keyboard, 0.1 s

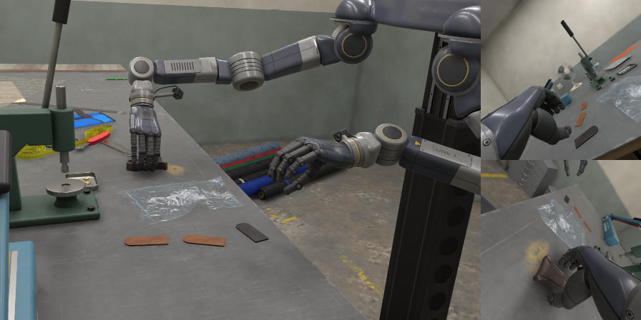R -216 442 1237, -13 99 -6, 41 0 -91, 63, tips 15 8 124, 21 87 125, 4 87 125, -12 89 122, -27 89 109. L 105 358 932, -66 71 -25, 66 71 26, 34, tips 15 -22 125, 21 -71 125, 4 -71 125, -12 -72 122, -28 -74 109. Camera 463, 2 32 95, 100 -6 0

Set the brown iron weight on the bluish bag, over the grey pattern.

R> x6 middle 0 2 0
